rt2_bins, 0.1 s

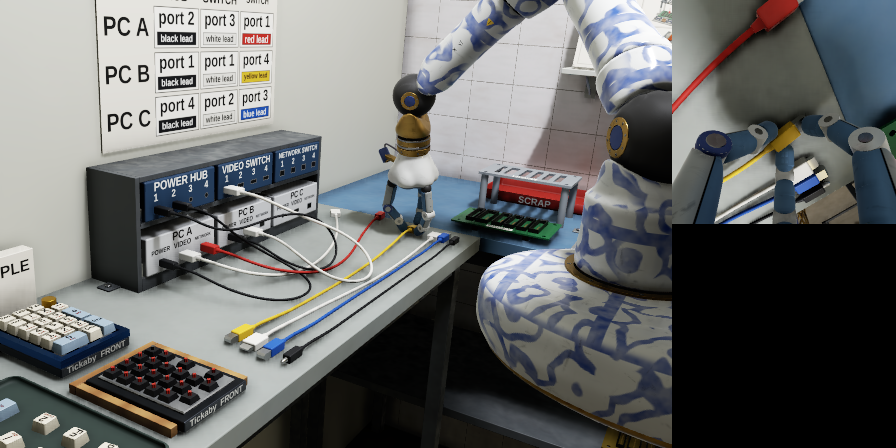R 480 -257 17, 1 -20 -98, -83 -55 10, 23, tips 0 -15 147, 23 13 147, -13 8 147. Base. Camera -35 862 383, 50 -82 -29, -84 -54 6

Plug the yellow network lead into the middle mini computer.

0 128 128 128 128 128 128 242 128 128 128 128 128 128 128 128 128 128 128 128
